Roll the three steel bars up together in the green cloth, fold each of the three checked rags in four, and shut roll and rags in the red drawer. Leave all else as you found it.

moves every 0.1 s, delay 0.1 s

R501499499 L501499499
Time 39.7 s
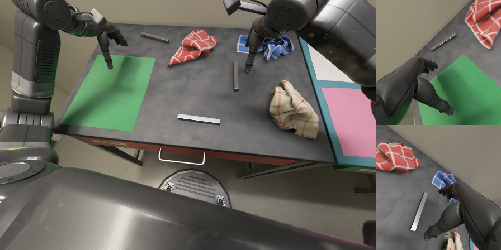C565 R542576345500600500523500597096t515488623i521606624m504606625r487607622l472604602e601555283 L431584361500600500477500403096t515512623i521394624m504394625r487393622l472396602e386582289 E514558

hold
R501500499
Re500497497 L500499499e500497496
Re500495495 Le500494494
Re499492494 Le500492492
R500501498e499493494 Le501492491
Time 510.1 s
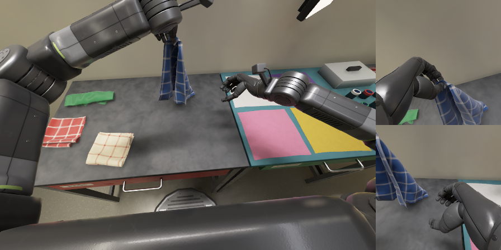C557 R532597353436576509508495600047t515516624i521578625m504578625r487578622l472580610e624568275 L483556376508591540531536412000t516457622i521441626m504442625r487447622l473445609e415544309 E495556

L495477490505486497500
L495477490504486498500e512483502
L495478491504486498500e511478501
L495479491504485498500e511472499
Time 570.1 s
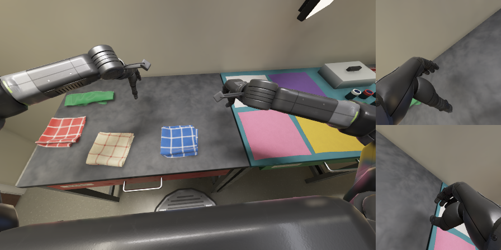C557 R537607353498598521491479597032t515524624i521570625m504570625r487570622l473572609e615566290 L441604369499600505509505401093t515508624i521399626m504399625r487398621l472400605e384553289 E495556

R499499499
hold
hold
B500502500
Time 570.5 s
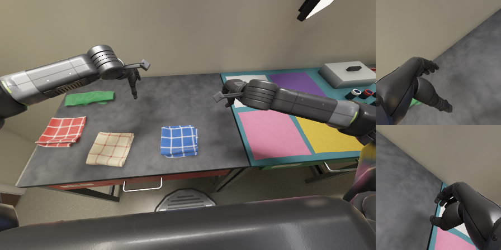C557 R537607353498598521491479597032t515524624i521570625m504570625r487570622l473572609e615566291 L440604369499600505509505401093t515508624i521399626m504399625r487398621l472400605e384553289 E495556

B499509500
B498520500
B496532500
B495542500
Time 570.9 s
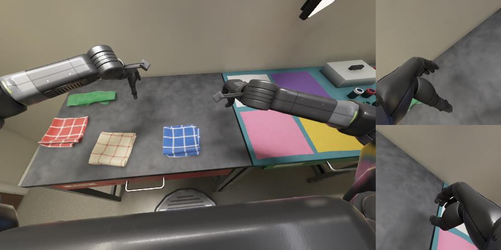C557 R536607353497598521491479597032t515524624i521570625m504570625r487570622l473572609e614566291 L440603369499600505509505401093t515508624i521399626m504399625r487398621l472400605e383553289 E495556

B495550500
B494557500
R501499500 B493563499
B493566499
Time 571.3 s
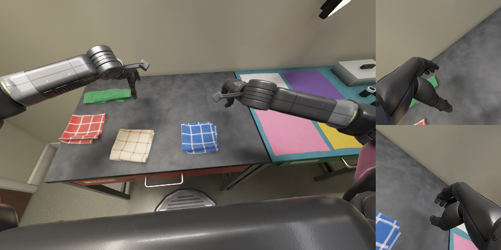C557 R537607353498598521491479597032t515524624i521570625m504570625r487570622l473572609e617566292 L440604369499600505509505401093t515508624i521399626m504399625r487398621l472400605e386553289 E495556

B493568500
B493568500
B493565500
L501499499 B493562499
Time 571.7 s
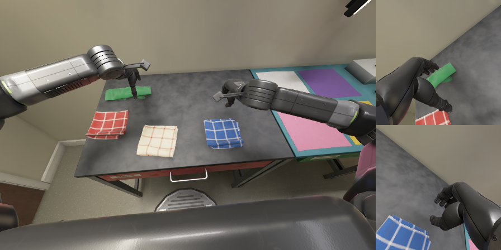C557 R537606353498598521491479597032t515524624i521570625m504570625r487570622l473572609e619566291 L441604369499600505509505401093t515508624i521399626m504399625r487398621l472400605e387553290 E495556

B494555500
B495547500
B496539500
B497530500
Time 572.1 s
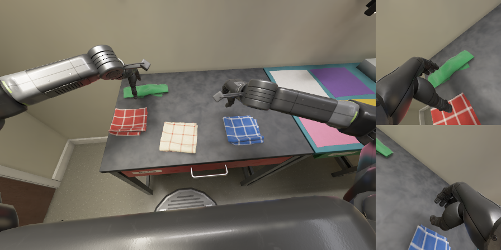C557 R538606353498598521491479597032t515524624i521570625m504570625r487570622l473572609e618566291 L441604369500600505509505401093t515508624i521399626m504399625r487398621l472400605e387553290 E495556

B498518500
hold
hold
hold
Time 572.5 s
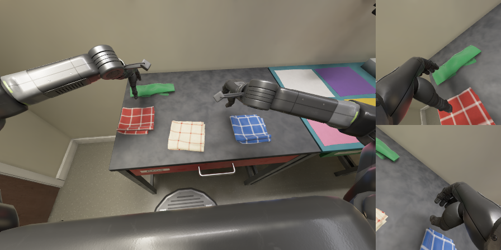C557 R538606353498598521491479597032t515524624i521570625m504570625r487570622l473572609e617566291 L441604369500600505509505401093t515508624i521399626m504399625r487398621l472400605e385553289 E495556

hold
hold
hold
hold
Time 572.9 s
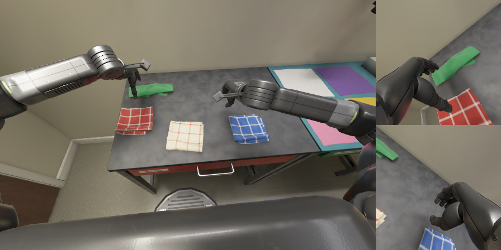C557 R537607353498598521491479597032t515524624i521570625m504570625r487570622l473572609e615566291 L440604369499600505509505401093t515508624i521399626m504399625r487398621l472400605e384553289 E495556

hold
hold
L501501506
L501503515
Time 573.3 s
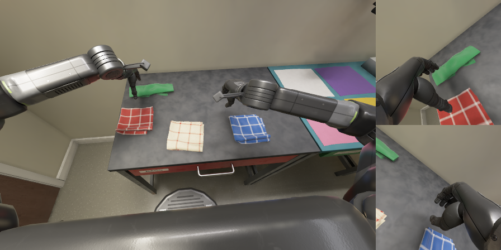C557 R537607353498598521491479597032t515524624i521570625m504570625r487570622l473572609e615566291 L440604369499600505509505401093t515508624i521399626m504399625r487398621l472400605e384553289 E495556

L502506524
L503509529500499500500
L504512530499499500500
L504514529
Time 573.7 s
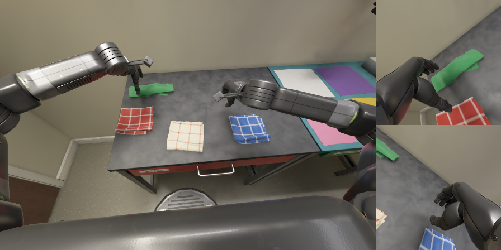C557 R537607353498598521491479597032t515524624i521570625m504570625r487570622l473572609e615566291 L441607378499600505510505401093t515508624i521399626m504399625r487398621l472400605e388554293 E495556

L503515527500499500500
L502516525
L502518523500499500500e522507513
L502519522e522507512
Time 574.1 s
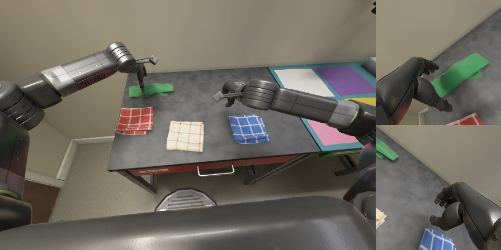C557 R537607353498598521491479597032t515524624i521570625m504570625r487570622l473572609e615566290 L442613389499600504511504401093t515508624i521399626m504399625r487398621l472400605e397557299 E495556

L503521521
L503523519500500500500
L503526517
L502527514
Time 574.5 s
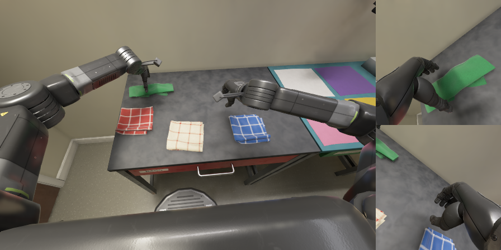C557 R537606353498598521491479597032t515524624i521570625m504570625r487570622l473572609e615566290 L444622397499600502511502401093t515508624i521399626m504399625r487398621l472400605e405561303 E495556

L501527508500500500500
L500525502
L499520499
L499515499
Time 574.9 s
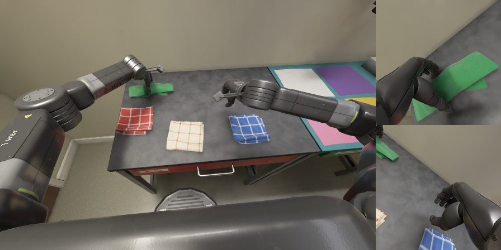C557 R537606353498598521491479597032t515524624i521570625m504570625r487570622l473572609e615566290 L444632400499600502511502401093t515508624i521399626m504399625r487398621l472400605e412566305 E495556

L499508499
hold
hold
hold
hold
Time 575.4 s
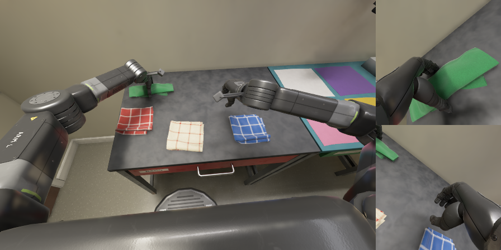C557 R537606353498598521491479597032t515524624i521570625m504570625r487570622l473572609e615566290 L444635400499600502511502401093t515508624i521399626m504399625r487398621l472400605e414569305 E495556

hold
L499498499
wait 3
L500499497t500498500i500502500m500503500r500503500l500503501
L500499496t500495500i500504500m500505500r500506500l500504502
L499500496m500505500l500505502
L499500497t500496500i500503500m500505500r500506500l500505502
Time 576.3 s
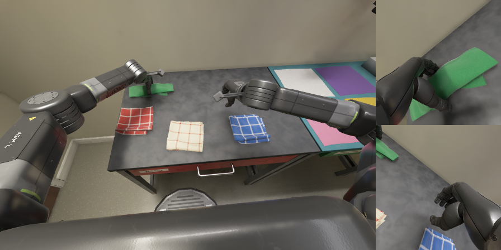C557 R537606353498598521491479597032t515524624i521570625m504570625r487570622l473572609e615566290 L444635399499600502511502401086t515504625i521403626m504403625r487402621l473405607e413569304 E495556

Lt500496500i500503500m500505500r500506500l500503501
Lt500495500i500503500m500505500r500506500l500504502
Li500503500m500505500r500506500l500508501
Lt500496500i500503500m500505500r500506500
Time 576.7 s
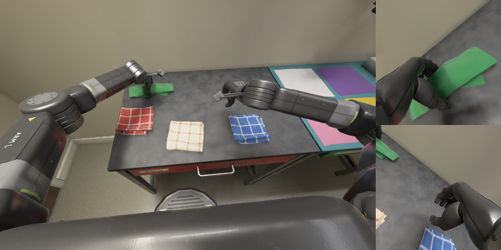C557 R537606353498598521491479597032t515524624i521570625m504570625r487570622l473572609e615566290 L444635399499600502511502401076t515499625i521406626m504409625r487409621l472409609e412569304 E495556

Lt500496500i500503500m500505500r500506500l500505500
Lt500496500i500503500m500505500r500505500l500504500
Lt500496500i500503500m500505500r500505500l500505500
Lt500496500i500503500m500505500r500505500l500505500
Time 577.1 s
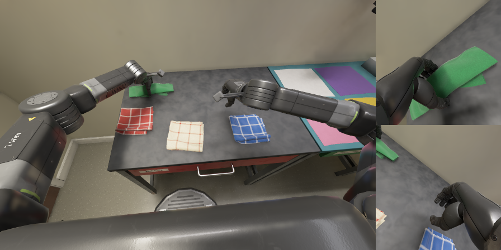C557 R537606353498598521491479597032t515524624i521570625m504570625r487570622l473572609e615566290 L444635399499600502511502401067t515494625i521410626m504415625r488416621l473418609e412569304 E495556

Lt500496500i500503500m500505500r500505500l500505500
Lt500496500i500503500m500505500r500505500l500505500
Lt500496500i500503500m500505500r500505500l500505500
Lt500496500i500503500m500505500r500505500l500505500
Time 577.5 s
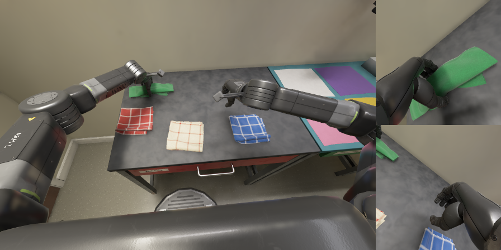C557 R537606353498598521491479597032t515524624i521570625m504570625r487570622l473572609e615566290 L444635399499600502511502401058t515490625i521414626m504420625r488421621l472424609e412569304 E495556

Lt500495500i500503500m500505500r500505500l500505500
Lt500495500i500503500m500505500r500505500l500505500
Lt500495500i500504500m500506500r500505500l500505500
Lt500495500i500504500r500505500l500505500
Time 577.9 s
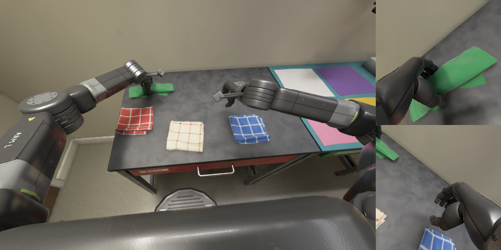C557 R537606353498598521491479597032t515524624i521570625m504570625r487570622l473572609e615566290 L444635399499600502511502401051t515486625i521417626m504424626r487425622l472430609e412569304 E495556

Li500504500m500506500r500506500l500505500
Lt500499500i500505500m500502499l500505500
Li500505500r500506499l500505500
Li500506500r500507499l500505500
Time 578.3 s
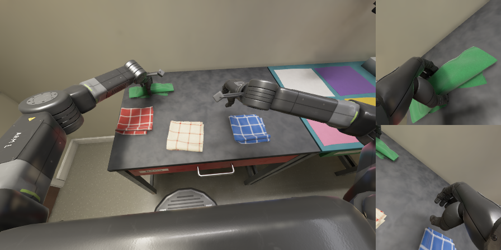C557 R537606353498598521491479597032t515524624i521570625m504570625r487570622l473572609e615566290 L444635399499600502511502401049t516487625i521422626m504425626r487427622l472437609e412569304 E495556

Li500507499r500507499l500505500
Ll500505500
Li500507500r501501499l500505500
Lt500489499i500505499m500502499r501502499l500490500
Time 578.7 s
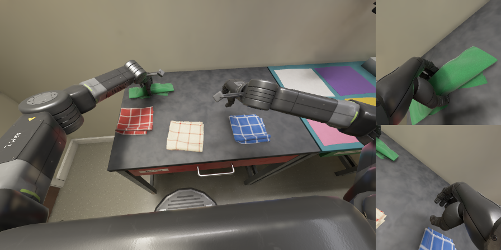C557 R537606353498598521491479597032t515524624i521570625m504570625r487570622l473572609e615566290 L444635399499600502511502401049t516490625i521425626m504426625r487430622l472443609e412569304 E495556

Lt501474496i500512498m500506499r501504499l501486500
Lt502460489i499520494m500510497l501488500
Lt503457488i499523494m500511497r500505499
Li500524494
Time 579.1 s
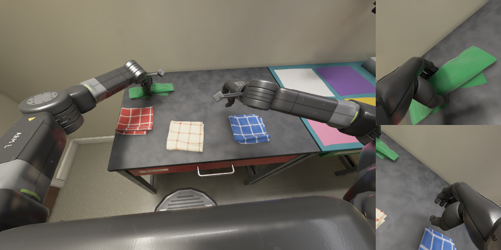C557 R537606353498598521491479597032t515524624i521570625m504570625r487570622l473572609e615566290 L444635399499600502511502401046t516487624i520425626m504427625r487429622l473431609e413569304 E495556

Lt503457487i500524494m501512497l500501500
Li500525494l500502500
Lm500513497
Lt502456486l500502500
Li499526493
Lm501514496
Lt503455486l500501500
L499497499r501506498
L499494499
L500490498
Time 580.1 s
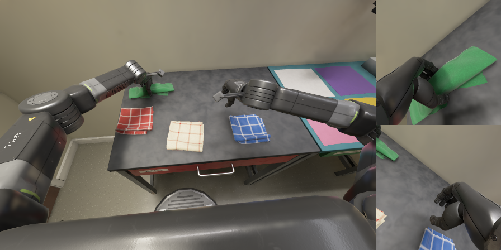C557 R537606353498598521491479597032t515524624i521570625m504570625r487570622l473572609e615566291 L444635399499600502511502401046t516487625i520425626m504428625r487429622l472434610e412569304 E495556

L500484498i500526493r500505499l500501500e495490501
L500479497
L500477498i500526493m500514496
L501477497500500499500
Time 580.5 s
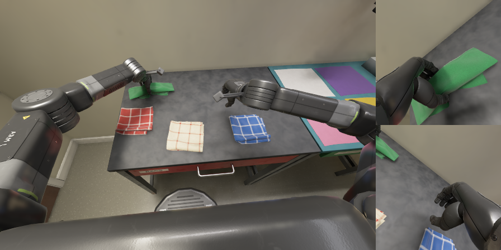C557 R537606352498598521491479597032t515524624i521570625m504570625r487570622l473572609e615566290 L444632398499600502511502401046t517487625i520425626m504428626r487430622l472434610e411566304 E495556

L500477498
L500480497t502454485i500527492
L500485497r501505499
L500489498
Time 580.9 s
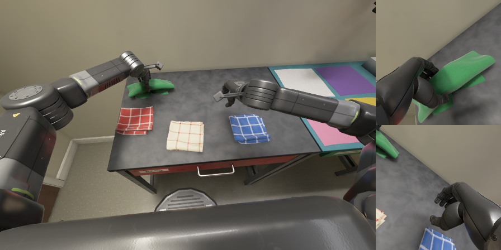C557 R537606353498598521491479597032t515524624i521570625m504570625r487570622l473572609e615566290 L444625398500600502511502401045t517487625i520426626m504428626r487430622l472435610e408563304 E495556

hold
hold
hold
Ll500501500
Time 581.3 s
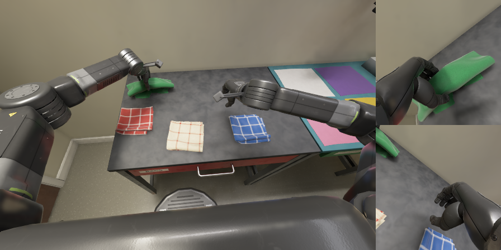C557 R537606353498598521491479597032t515524624i521570625m504570625r487570622l473572609e615566290 L444624397500600502511502401045t517487625i520426626m503428626r488430622l472435610e408562304 E495556

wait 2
L500491498
L500485498
L499477498
L499473497m501515495
L499471496
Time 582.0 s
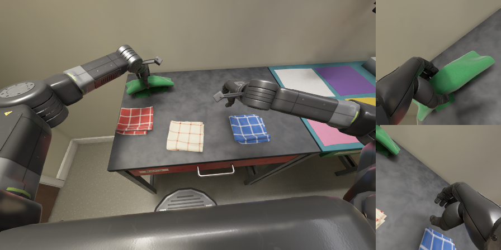C557 R537606353498598521491479597032t515524624i521570625m504570625r487570622l473572609e615566290 L444619397500600502511502401045t517487625i520426626m503428626r488430622l472435610e407561303 E495556

L499472494e495485501
L499475493
L499476493
L500478493
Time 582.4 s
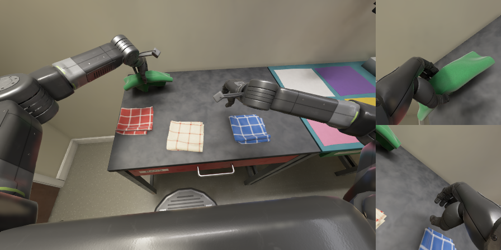C557 R537606353498598521491479597032t515524624i521570625m504570625r487570622l473572609e615566290 L444611396500600502511502401045t517488625i520426626m504428626r488430622l472435610e404556303 E495556

L500479492
L500481491
L499483489
L500483487
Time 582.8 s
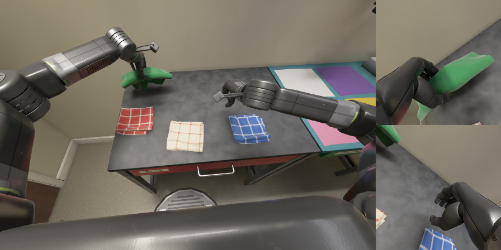C557 R537607353498598521491479597032t515524624i521570625m504570625r487570622l473572609e615566290 L444604393500600502511502401045t517488625i520426626m504428626r488430622l472435610e402553302 E495556

L500484485
L501484482
L502486480499501500500
L502487478e488494492
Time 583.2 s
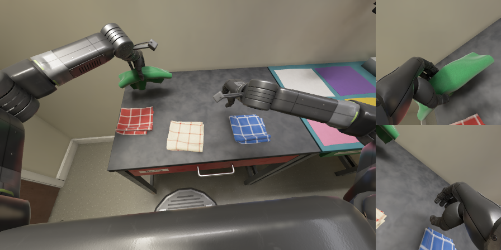C557 R537607353498598521491479597032t515524624i521570625m504570625r487570622l473572609e615566290 L444600388500600502511502401045t517488625i520426626m504428626r488430622l472435610e398551300 E495556

L503488476e487493491
L502489476e487494491
L502491477500501500500e489497492
L502493481e491498493
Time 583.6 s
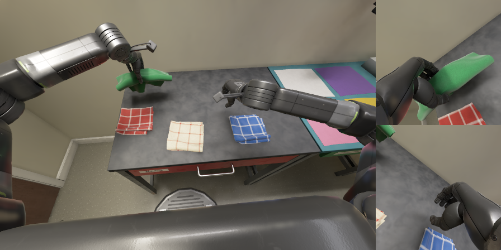C557 R537607353498598521491479597032t515524624i521570625m504570625r487570622l473572609e615566290 L445597379499600502510502401045t517488625i520426626m504428626r488430622l472435610e393549297 E495556

L501494486e494498495
L501496492e497498498
Le500499500
hold
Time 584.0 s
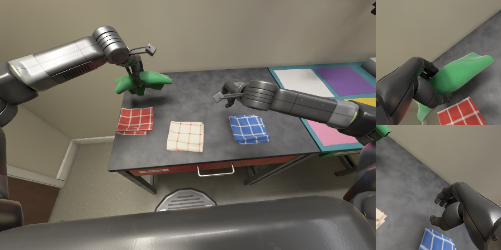C557 R537607353498598521491479597032t515524624i521570625m504570625r487570622l473572609e615566290 L446597375499600502509502400045t517488625i520426626m504428626r488430622l472435610e390549295 E495556

L500495499
hold
hold
hold
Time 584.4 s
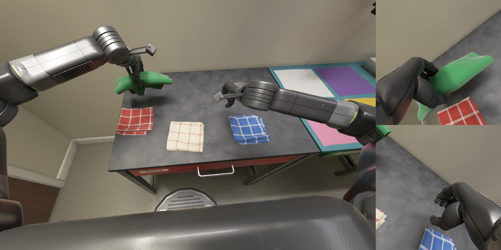C557 R537607353498598521491479597032t515524624i521570625m504570625r487570622l473572609e615566290 L446597375499600502509502400045t517488625i520426626m504428626r488430622l472435610e390550295 E495556

hold
hold
B499500500
B493501500
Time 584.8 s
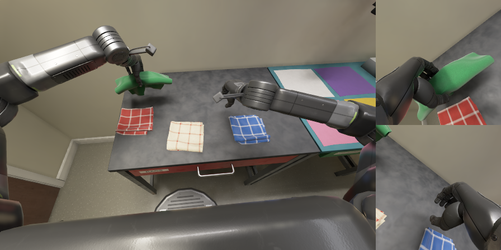C557 R537607353498598521491479597032t515524624i521570625m504570625r487570622l473572609e615566290 L446597375499600502509502400045t517488625i520426626m504428626r488430622l472435610e390550295 E495556

B482502500
B470504500
B459506500
B450507500
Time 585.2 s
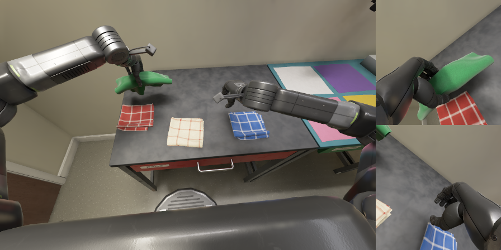C557 R537607351498598521491479597032t515524624i521570625m504570625r487570622l473572609e615566290 L446597374499600501509502400045t517488625i520426626m504428626r488430622l472435610e390549294 E495556

B441508500
B435509500
B431509500
B430509500
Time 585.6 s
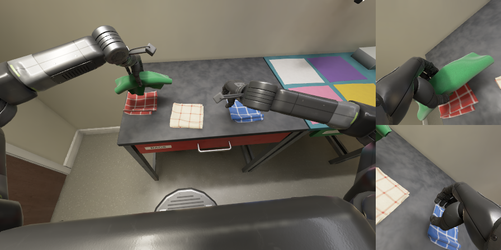C557 R537607352498598521491479597032t515524624i521570625m504570625r487570622l473572609e615566293 L446597375499600502509502400045t517488625i520426626m504428626r488430622l472435610e390549297 E495556

L500496498 B431509500
B433509500
B437509500
B443508500
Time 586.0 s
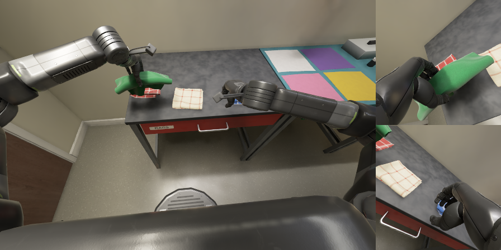C557 R537607353498598521491479597032t515524624i521570625m504570625r487570622l473572609e615566294 L446597375499600502509502400045t517488625i520426626m504428626r488430622l472435610e390550299 E495556

B451507499
B460505500
B472504500
B484502500
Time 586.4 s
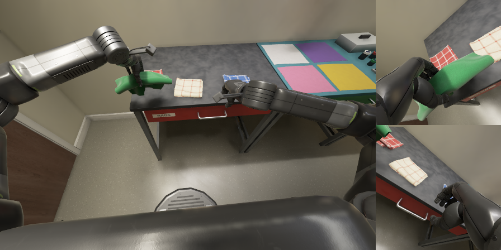C556 R537607354498598521491479597032t515524624i521570625m504570625r487570622l473572609e615566293 L446596376500600502509502400045t517488625i520426626m504428626r488430622l472435610e391550298 E495556

hold
hold
hold
hold
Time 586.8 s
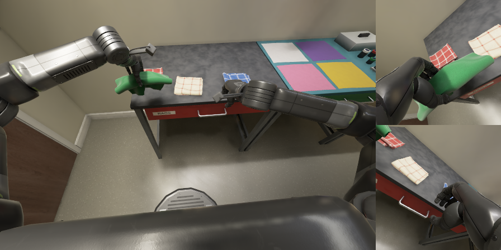C557 R537607353498598521491479597032t515524624i521570625m504570625r487570622l473572609e615566290 L446597375499600502509502400045t517488625i520426626m504428626r488430622l472435610e390550295 E495556

hold
hold
hold
hold
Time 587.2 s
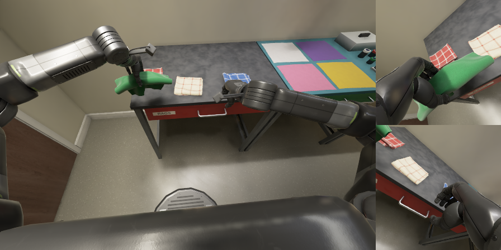C557 R537607353498598521491479597032t515524624i521570625m504570625r487570622l473572609e615566290 L446597375499600502509502400045t517488625i520426626m504428626r488430622l472435610e390550295 E495556

hold
hold
hold
hold
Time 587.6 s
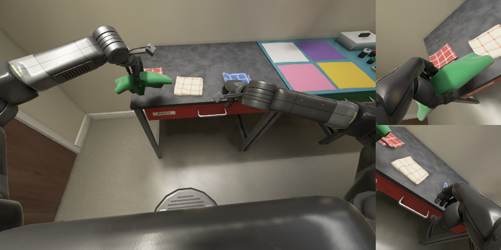C557 R537607353498598521491479597032t515524624i521570625m504570625r487570622l473572609e615566290 L446597375499600502509502400045t517488625i520426626m504428626r488430622l472435610e390550294 E495556

hold
hold
hold
hold
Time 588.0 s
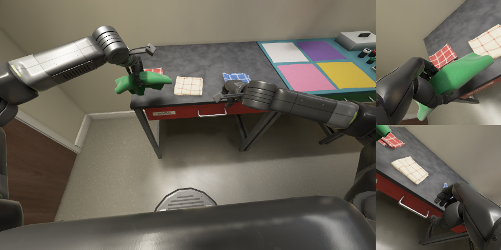C557 R537607353498598521491479597032t515524624i521570625m504570625r487570622l473572609e615566290 L446597375499600502509502400045t517488625i520426626m504428626r488430622l472435610e390550295 E495556

hold
hold
hold
hold
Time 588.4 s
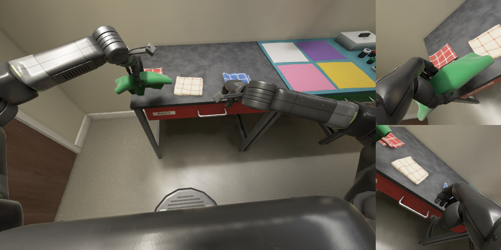C557 R537607353498598521491479597032t515524624i521570625m504570625r487570622l473572609e615566290 L446597375499600502509502400045t517488625i520426626m504428626r488430622l472435610e390550295 E495556

hold
hold
hold
hold
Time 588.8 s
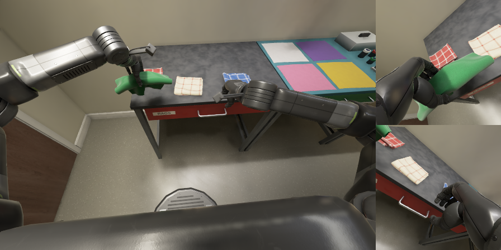C557 R537607353498598521491479597032t515524624i521570625m504570625r487570622l473572609e615566290 L446597375499600502509502400045t517488625i520426626m504428626r488430622l472435610e390550295 E495556

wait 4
R499506498503500500500t500502500r500499500l500499500
R498514498507500501500t500506499i500497500m500499500
R497524497511500501500t500501500i500499500
R497528498514500501500
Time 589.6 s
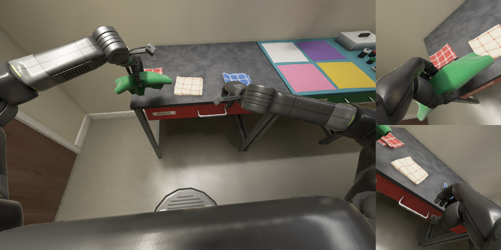C557 R537610353498597524491476597030t515525624i521569625m504570625r487570622l473572609e615568289 L446597375499600502509502400045t517488625i520426626m504428626r488430622l472435610e390550295 E495556

R496532498515500501500
R496533499515500501500
R496533499515500502500
R496532500516500502500e493525491
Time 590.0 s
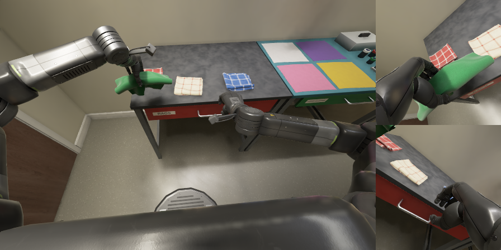C557 R535621353496591541492459591029t515525624i521569625m504569625r487569622l473572609e614577286 L446597375499600502509502400045t517488625i520426626m504428626r488430622l472435610e390550295 E495556

R496532500515500502500
R496531502514500501500
R497531504513500501500
R497530507512500500500
